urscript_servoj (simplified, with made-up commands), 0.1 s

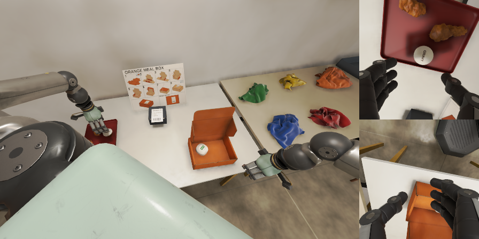R joints 80 45 -98 115 -67 -15 5, 460 -143 165, 10 18 -98, -88 48 0, 40, tips 0 -30 145, 23 28 147, 0 28 147, -23 28 147. L joints 92 103 -116 90 -65 0 -48, 265 669 134, 1 0 -100, 58 82 0, 78, tips 0 49 145, 23 -47 146, 0 -47 147, -23 -47 147. Torso joints 844. Base. Head 32 53. Camera 117 41 783, 52 32 -80, 52 -85 0
right: servoj([1.3894, 0.7855, -1.7105, 2.0144, -1.1699, -0.2556, 0.0960])
right: rq_move(175)
right: set_thumb([0.000, -0.030, 0.145])
right: set_index([0.023, 0.028, 0.147])
right: set_middle([0.000, 0.028, 0.147])
right: set_ring([-0.023, 0.028, 0.147])
left: servoj([1.6033, 1.7988, -2.0322, 1.5701, -1.1322, -0.0041, -0.8457])
left: rq_move(96)
left: set_thumb([0.000, 0.049, 0.145])
left: set_index([0.023, -0.047, 0.146])
left: set_middle([0.000, -0.047, 0.147])
left: set_ring([-0.023, -0.047, 0.147])
set_torso([0.844])
set_base([0.000, 0.000, 0.0000])
set_head([0.5509, 0.9193])

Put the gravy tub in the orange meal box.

right: servoj([1.3895, 0.7865, -1.7103, 2.0150, -1.1697, -0.2552, 0.0957])
right: rq_move(174)
left: servoj([1.5690, 1.7542, -2.0828, 1.4887, -1.0529, 0.0375, -0.8846])
left: rq_move(97)
left: set_thumb([0.000, 0.050, 0.145])
left: set_index([0.023, -0.047, 0.147])
left: set_ring([-0.023, -0.046, 0.147])
